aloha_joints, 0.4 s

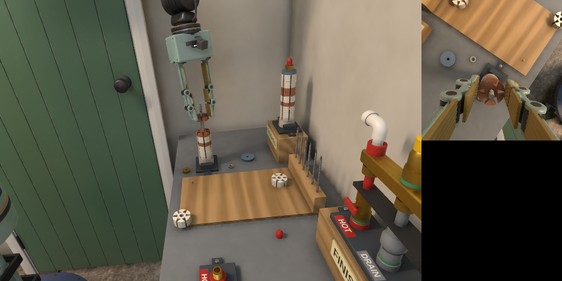R joints -25 44 110 -23 28 110, 717 251 213, 8 -17 -98, -90 -44 0, 47. Torso joints 220. Base. Camera 737 -580 534, 0 89 -46, 100 -5 -9
[-0.436, 0.762, 1.925, -0.406, 0.486, 1.913, 0.26, 0.220, 0.000, 0.000, 0.000]

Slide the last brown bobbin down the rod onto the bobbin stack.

[-0.435, 0.818, 1.930, -0.456, 0.427, 1.969, 0.24, 0.220, 0.000, 0.000, 0.000]
